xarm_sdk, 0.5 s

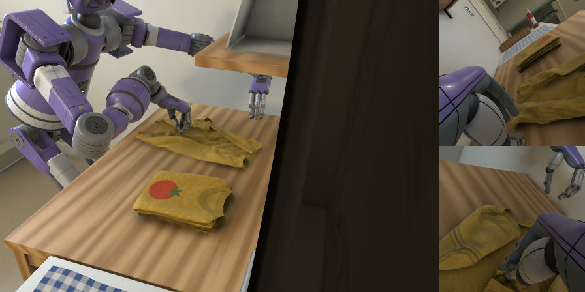R 393 65 27, 6 4 -100, 83 56 7, 0, tips 13 46 124, 22 49 125, 1 51 125, -13 47 121. L 623 171 82, 8 -34 -94, -20 92 -35, 25, tips 15 -27 124, 21 -66 125, 4 -66 125, -13 -67 121. Base. Camera 940 -932 592, -32 81 -49, 92 39 3
right.set_servo_cartesian([392.8, 64.8, 27.1, 176.0, -0.2, 123.8])
right.set_gripper_position(0)
right.move_thumb(12.8, 45.5, 123.6)
right.move_index(22.0, 48.8, 125.2)
right.move_middle(1.3, 50.8, 125.4)
right.move_ring(-12.5, 47.0, 121.5)
left.set_servo_cartesian([623.4, 170.7, 81.9, -159.8, 0.2, -167.9])
left.set_gripper_position(220)
left.move_thumb(14.9, -26.6, 123.8)
left.move_index(20.8, -66.4, 125.0)
left.move_middle(3.6, -66.5, 125.0)
left.move_ring(-12.8, -67.0, 121.4)
base.move(0.0, 0.0, 0.0)

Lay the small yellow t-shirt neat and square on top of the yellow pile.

right.set_servo_cartesian([395.3, 68.2, 31.3, 177.5, 0.3, 124.1])
right.move_thumb(20.5, 79.9, 103.1)
right.move_index(18.0, 26.3, 114.0)
right.move_middle(5.3, 38.4, 119.0)
right.move_ring(-12.4, 46.6, 121.2)
left.set_servo_cartesian([623.4, 170.6, 81.9, -159.8, 0.2, -167.9])
left.set_gripper_position(218)
left.move_thumb(14.9, -26.7, 123.8)
left.move_index(21.0, -67.0, 125.1)
left.move_middle(3.6, -66.3, 125.0)
left.move_ring(-12.8, -67.2, 121.4)
